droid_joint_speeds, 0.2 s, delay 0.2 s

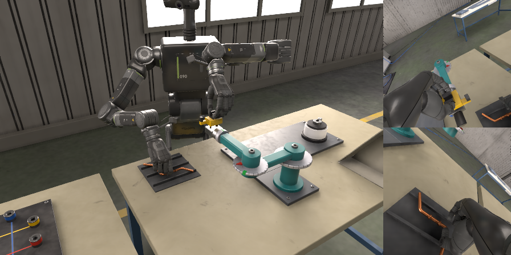R joints 42 33 -40 99 40 -73 16, 534 -159 30, 0 0 -100, 91 41 0, 9, tips 17 30 107, 18 65 108, 6 43 75, -10 40 66, -22 39 59. L joints 107 23 -90 100 67 -89 105, 521 30 270, 10 -22 -97, -92 -40 0, 21, tips 16 -29 124, 21 -65 125, 5 -66 125, -12 -61 122, -28 -63 109. Torso joints 316. Base. Camera 1459 -149 731, -87 9 -48, 11 99 -1

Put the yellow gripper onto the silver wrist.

[0.00, 0.00, 0.00, 0.00, 0.00, 0.00, 0.00, 0.90, 0.000, 0.000, 0.000, 0.000, 0.000, 0.000, 0.000, 0.000, 0.000, 0.000, 0.000, 0.000, 0.000, 0.000, 0.000, -0.07, 0.01, -0.03, 0.02, -0.07, 0.04, 0.03, 0.93, 0.000, 0.000, 0.000, 0.000, 0.000, 0.000, 0.000, 0.000, 0.000, 0.000, 0.000, 0.000, 0.000, 0.000, 0.000, 0.000, 0.000, 0.000, 0.00]
